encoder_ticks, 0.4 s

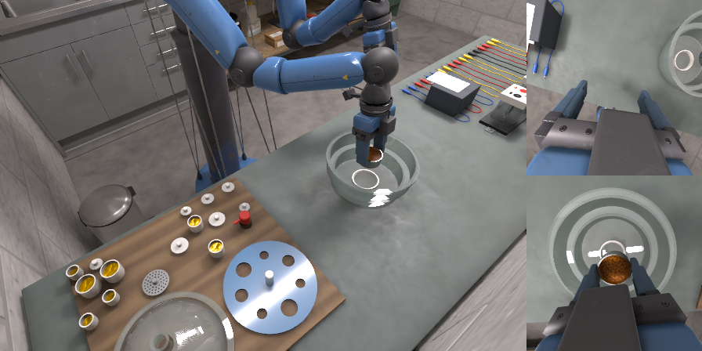R joints -19 34 74 -4 -100 23, 636 -41 116, 16 -2 -99, -10 -100 0, 57. L joints -1 8 126 -1 -111 1, 509 210 183, 39 0 -92, 0 -100 0, 94. Torso joints 747. Base. Camera 850 -601 663, -49 44 -75, 71 70 -5
1832,2440,2886,2001,915,2315,57,2035,2138,3480,2042,787,2057,94,747,0,0,2048

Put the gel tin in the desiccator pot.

1826,2437,2825,2002,984,2319,51,2036,2138,3480,2043,787,2057,94,747,0,0,2048
